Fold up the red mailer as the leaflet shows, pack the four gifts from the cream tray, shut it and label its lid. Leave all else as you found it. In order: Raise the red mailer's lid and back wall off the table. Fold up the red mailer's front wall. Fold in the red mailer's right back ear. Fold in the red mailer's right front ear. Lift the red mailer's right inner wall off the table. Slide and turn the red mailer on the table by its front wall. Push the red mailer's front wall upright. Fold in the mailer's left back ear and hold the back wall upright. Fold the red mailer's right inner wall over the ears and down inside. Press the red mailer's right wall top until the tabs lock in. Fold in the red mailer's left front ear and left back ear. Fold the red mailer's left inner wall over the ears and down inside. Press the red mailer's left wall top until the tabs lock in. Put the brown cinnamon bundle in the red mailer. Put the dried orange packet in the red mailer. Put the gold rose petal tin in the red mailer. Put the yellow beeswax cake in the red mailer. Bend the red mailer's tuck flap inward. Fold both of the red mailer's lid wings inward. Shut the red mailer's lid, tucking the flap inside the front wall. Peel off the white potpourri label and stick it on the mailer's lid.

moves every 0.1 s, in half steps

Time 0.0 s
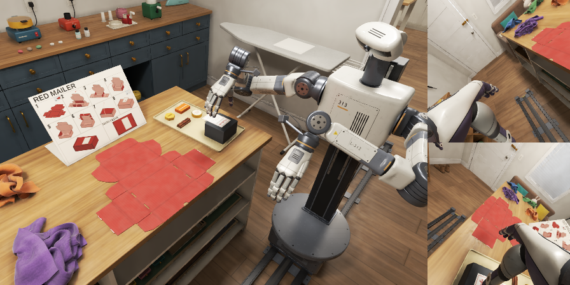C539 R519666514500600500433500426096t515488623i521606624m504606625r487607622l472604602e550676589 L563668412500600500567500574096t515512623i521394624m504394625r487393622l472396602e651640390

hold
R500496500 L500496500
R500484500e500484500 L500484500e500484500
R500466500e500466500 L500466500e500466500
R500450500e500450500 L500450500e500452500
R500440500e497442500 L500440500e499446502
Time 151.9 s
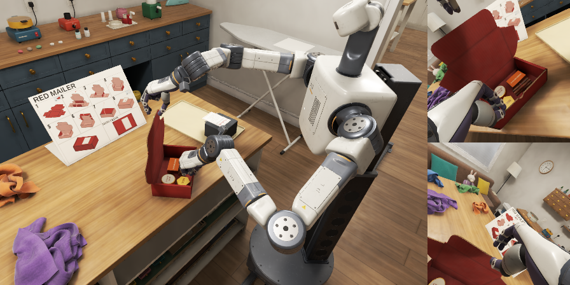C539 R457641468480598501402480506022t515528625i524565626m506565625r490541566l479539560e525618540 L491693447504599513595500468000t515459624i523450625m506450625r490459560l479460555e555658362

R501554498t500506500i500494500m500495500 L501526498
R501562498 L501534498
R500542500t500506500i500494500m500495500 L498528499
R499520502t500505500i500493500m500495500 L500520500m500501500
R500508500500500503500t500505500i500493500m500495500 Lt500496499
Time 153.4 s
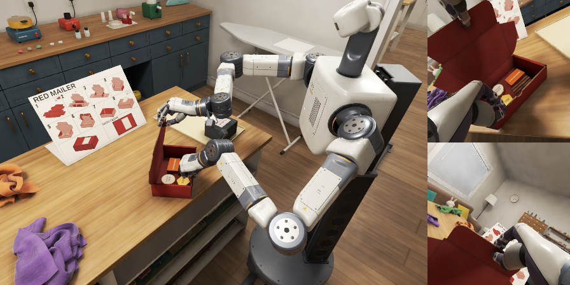C539 R464653467434575504425434505000t516541624i525553626m508554625r490540561l479539555e527631547 L491697447503599513595501468000t515459624i523450625m506452622r490459560l479460555e556661362

R508532499505500531500r500500497l500500498
R508542499504500535500
R506552500504500535500t504526488i495481492r500501497l500500498e505540491
R503560500505500531500e505538488
R494564500505500528500e505538486
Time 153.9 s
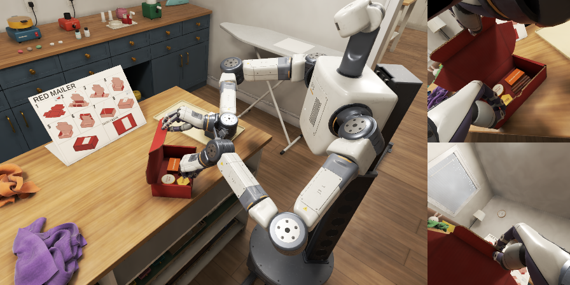C539 R467659467415553505448415503000t515541624i523553626m508554624r490541557l479540553e528638546 L492697447503599513595501468000t515459624i523450625m506452623r490459560l479460555e556661362

R492562501503500530500t503526487i496482492r499501499l500501499e506540481
R486558501504502532500m497488495r499501499e505540476
R484556500504502535500
R481558497504500535500i492485493r500501499l500501499e512554471
R479556497504498532500e518562473
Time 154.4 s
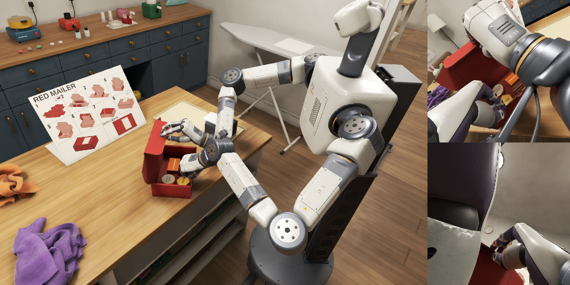C539 R464667468403522506478402503000t517539624i526554626m507555626r490542556l478541551e529648540 L492697447503599513595501468000t515459624i523450625m506452623r490459560l479460555e556661362

R483544498506500518500i492483493m498486493r500501499e514546483
R489532498
hold
Lt500496499m500499502
hold
R499514502500502484500t502514495i498490497m501492497
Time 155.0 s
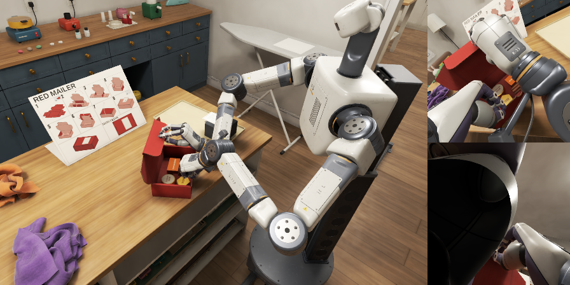C539 R463669467401514506486401501001t515540624i524555627m505556626r490543556l478542551e531653538 L492697447503599513595501468000t515459624i523450625m506452623r490459560l479460555e556661362

R510502501500502473500t499500500i500499500m500499500
R516488500499502465500t500498500i500503500m500502500
R514472499499500465500t499496500i500504500m499504499
R508472499501500472500t500491499i498512498m499510499r500499502l500499501
R503484500t500487499i499515498m500511499r500497503l501497503 Lt501496499
